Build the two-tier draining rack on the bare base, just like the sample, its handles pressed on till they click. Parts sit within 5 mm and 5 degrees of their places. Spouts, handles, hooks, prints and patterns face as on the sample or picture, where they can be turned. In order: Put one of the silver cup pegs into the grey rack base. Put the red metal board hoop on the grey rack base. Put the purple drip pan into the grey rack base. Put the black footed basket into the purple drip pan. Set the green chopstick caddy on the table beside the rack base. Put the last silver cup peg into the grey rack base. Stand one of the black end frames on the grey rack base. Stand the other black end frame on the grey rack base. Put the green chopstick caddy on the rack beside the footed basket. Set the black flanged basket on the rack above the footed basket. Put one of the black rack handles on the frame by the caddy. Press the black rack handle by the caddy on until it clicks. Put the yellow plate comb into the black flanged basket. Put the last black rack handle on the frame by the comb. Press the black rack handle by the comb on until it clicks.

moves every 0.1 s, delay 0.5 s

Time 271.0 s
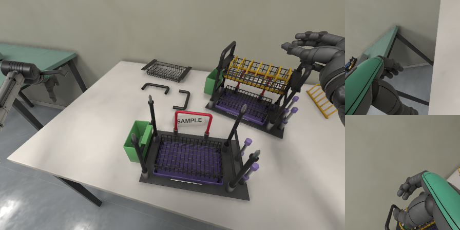C545 R576531342454506589587484546025t515527624i523567625m506567625r490540566l478539559e603588230 L368596387479597514533520408090t515505624i522400625m504401625r488415621l473408608e403565276 E500534

Lr500500497l500500495
Lr500500498l501500497 B500501497
Ll501500498 B500505490
B501511478
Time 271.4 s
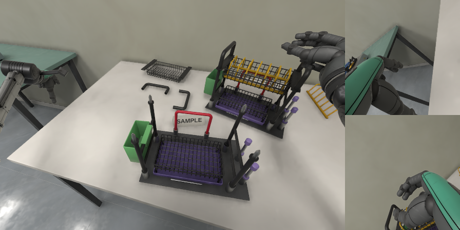C545 R576531342454506589587484546025t515527624i523567625m506567625r490540566l478539559e603588230 L368596387479597514533520408096t515512623i524394624m506394626r490460572l479462570e403565276 E500534

B502517466
B503522454
B504526444
B504530435
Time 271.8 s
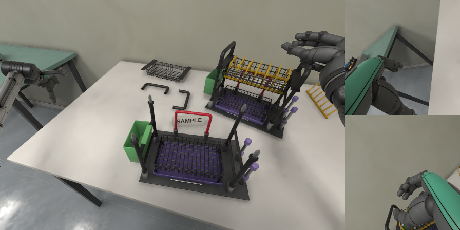C545 R576532342454506589587484546025t515527624i523567625m506567625r490540566l478539559e603588230 L368596387479597514533520408096t515512623i524394624m506394626r490460566l479461560e402565276 E500534

B505534428
B505537422
B506539418
B506540416
